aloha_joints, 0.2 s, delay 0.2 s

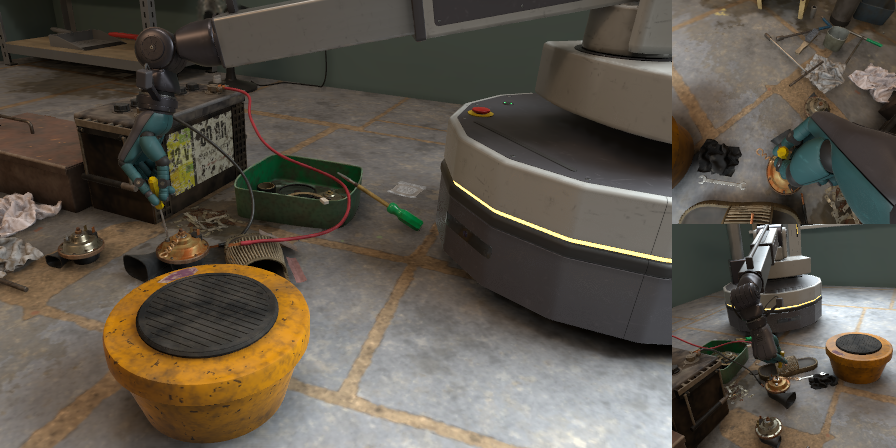R joints 21 78 281 19 -73 4, 773 -185 151, -35 50 -79, 81 -26 -52, 0, tips 16 48 121, 26 61 123, 5 37 116, -8 29 64, -17 31 56. Torso joints 16. Camera 793 685 517, -31 -84 -45, -94 34 3
[0.370, 1.368, 0.281, 0.328, -1.267, 0.072, 0.00, 0.016, 0.048, 0.121, 0.026, 0.061, 0.123, 0.005, 0.037, 0.116, -0.008, 0.029, 0.064, -0.017, 0.031, 0.056, 0.016]

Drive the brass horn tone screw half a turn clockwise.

[0.371, 1.367, 0.282, 0.328, -1.266, 0.071, 0.00, 0.016, 0.058, 0.116, 0.021, 0.042, 0.116, 0.007, 0.051, 0.124, -0.008, 0.029, 0.063, -0.016, 0.031, 0.058, 0.016]
